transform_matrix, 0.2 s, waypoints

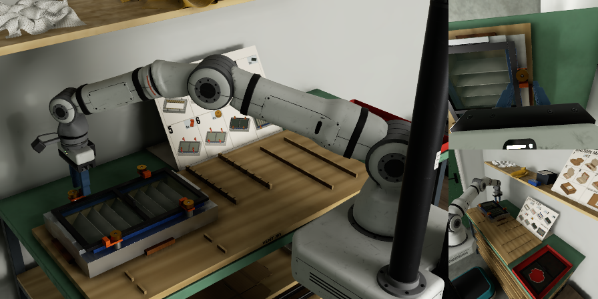R 692 393 106, 0 -1 -100, 100 -6 0, 40. Camera -490 947 886, 66 -58 -48, -66 -75 -1
matrix: 0.059 0.998 0.003 0.692 0.998 -0.058 -0.005 0.393 -0.005 0.004 -1.000 0.106; gripper: 0.040

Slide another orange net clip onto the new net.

matrix: 0.032 0.999 0.008 0.692 0.999 -0.032 -0.002 0.393 -0.002 0.008 -1.000 0.098
